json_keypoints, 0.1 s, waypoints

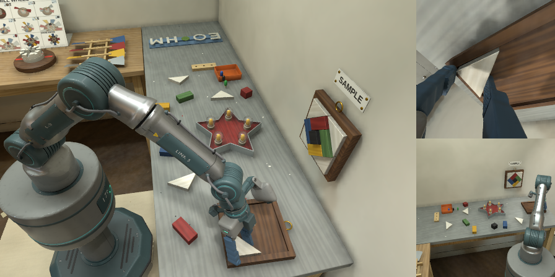R 667 -299 40, 25 -23 -94, 66 75 -1, 57. Base. Camera 526 -620 822, 6 70 -72, 100 -8 0
{"arm": {"points": [636.5, -270.7, 152.6, 641.4, -327.4, 40.1, 692.5, -269.7, 39.6]}, "base": [0.0, 0.0, 0.000]}

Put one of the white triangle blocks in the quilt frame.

{"arm": {"points": [634.1, -271.6, 148.8, 641.8, -326.3, 36.6, 688.2, -274.0, 36.1]}, "base": [-0.1, -0.4, 0.000]}
